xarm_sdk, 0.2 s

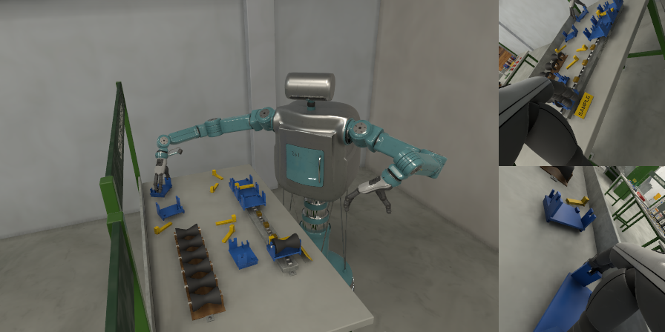R 498 -607 44, 1 0 -100, 90 43 1, 96, tips 15 -16 121, 21 110 122, 4 100 125. L 437 401 191, 0 0 -100, -34 94 0, 96, tips 15 22 118, 21 -115 119, 5 -115 120. Base. Camera 1491 703 849, -72 -55 -42, -59 81 -5
right.set_servo_cartesian([497.8, -606.6, 44.5, 179.5, 0.0, 115.7])
right.set_gripper_position(850)
right.move_thumb(14.8, -15.6, 120.8)
right.move_index(21.1, 110.0, 122.5)
right.move_middle(4.3, 99.9, 125.1)
left.set_servo_cartesian([437.2, 401.2, 190.7, 180.0, -0.2, -160.0])
left.set_gripper_position(850)
left.move_thumb(15.4, 21.5, 118.0)
left.move_index(21.1, -115.0, 118.7)
left.move_middle(4.5, -115.0, 120.0)
base.move(0.0, 0.0, 0.0)

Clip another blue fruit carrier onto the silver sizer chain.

right.set_servo_cartesian([497.1, -592.1, 68.7, 180.1, 0.2, 114.1])
right.set_gripper_position(805)
right.move_thumb(14.8, -4.1, 123.6)
right.move_index(20.9, 99.0, 126.2)
right.move_middle(4.3, 96.7, 125.2)
left.set_servo_cartesian([437.3, 400.5, 190.9, 179.9, -0.2, -160.0])
left.move_thumb(15.7, 21.6, 117.9)
left.move_index(21.1, -114.9, 118.8)
base.move(0.1, -0.1, 0.0)
